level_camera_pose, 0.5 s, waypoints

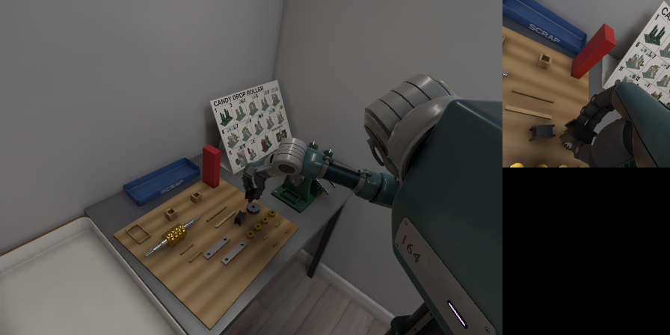R 66 563 623, 0 100 0, -54 0 84, 18, tips 16 30 124, 24 62 125, 7 63 125, -10 42 56, -22 42 51. Base. Camera 703, 6 60 80, 99 -11 0
R516641406500600500446500584018t500500500i500500500m500500500r500500500l500500500 B500500500

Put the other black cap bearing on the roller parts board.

R502662393500600499422500562003t502519494i499491497m499491496l501499500
